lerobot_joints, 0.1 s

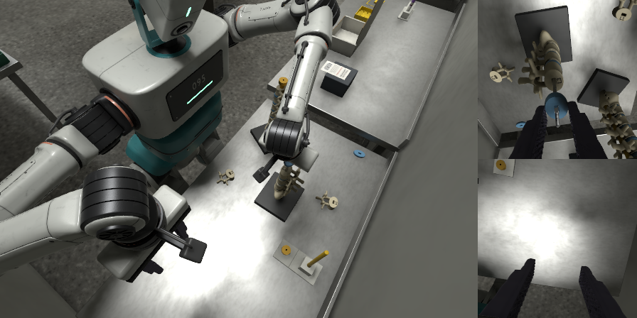R joints 131 70 -98 115 -63 111 48, 340 -329 364, 0 0 -100, 2 -100 0, 62. L joints 122 -3 -114 83 118 -99 -16, 416 55 274, 0 47 -88, -100 0 0, 31. Torso joints 343. Base. Camera 495 -337 873, -28 43 -86, 82 58 2
{"right_j1.pos": 131.0, "right_j2.pos": 70.2, "right_j3.pos": -98.2, "right_j4.pos": 115.1, "right_j5.pos": -63.5, "right_j6.pos": 111.2, "right_j7.pos": 47.6, "right_grip.pos": 49, "left_j1.pos": 121.7, "left_j2.pos": -2.9, "left_j3.pos": -113.9, "left_j4.pos": 83.1, "left_j5.pos": 118.4, "left_j6.pos": -99.1, "left_j7.pos": -16.0, "left_grip.pos": 24, "t1.pos": 342.7, "forward.pos": 0.0, "left.pos": 0.0, "turn_left.pos": 0.0}

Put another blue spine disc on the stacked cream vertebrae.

{"right_j1.pos": 131.1, "right_j2.pos": 70.1, "right_j3.pos": -98.1, "right_j4.pos": 114.9, "right_j5.pos": -63.3, "right_j6.pos": 111.5, "right_j7.pos": 47.6, "right_grip.pos": 49, "left_j1.pos": 118.7, "left_j2.pos": -3.9, "left_j3.pos": -116.7, "left_j4.pos": 84.6, "left_j5.pos": 116.5, "left_j6.pos": -94.8, "left_j7.pos": -14.1, "left_grip.pos": 19, "t1.pos": 341.0, "forward.pos": -0.1, "left.pos": 0.0, "turn_left.pos": 0.0}
